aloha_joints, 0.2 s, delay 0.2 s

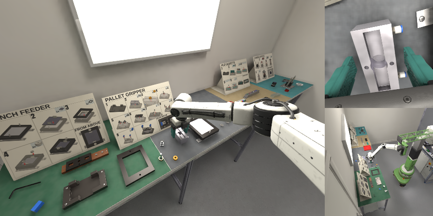R joints 59 76 -104 81 78 -74 -144, 875 -242 34, 0 0 -100, -17 -98 0, 78. Torso joints 514. Base. Head -36 36. Camera 514 144 591, 66 -47 -58, -58 -81 0
[1.021, 1.325, -1.816, 1.407, 1.361, -1.299, -2.522, 0.83, 0.514, 0.000, 0.000, 0.000, -0.620, 0.620]

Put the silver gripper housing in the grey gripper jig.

[1.023, 1.325, -1.816, 1.410, 1.360, -1.300, -2.520, 0.42, 0.514, 0.000, 0.000, 0.000, -0.618, 0.620]
